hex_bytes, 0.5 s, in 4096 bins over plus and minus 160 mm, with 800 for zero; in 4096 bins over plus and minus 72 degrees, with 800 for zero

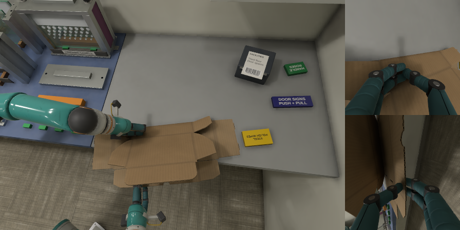R -168 716 78, -8 48 87, 4 88 -48, 0, tips 0 -7 144, 12 7 146, -12 7 146. L -174 679 261, 43 88 20, 90 -42 -9, 0, tips 0 9 142, 12 -2 145, -12 2 142. Base. Camera 1505, -8 90 42, 100 8 0

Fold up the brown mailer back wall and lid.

800800800800800800FEF800800800800800800800800800800800800800800800FFF800800800800800800800800800800800800
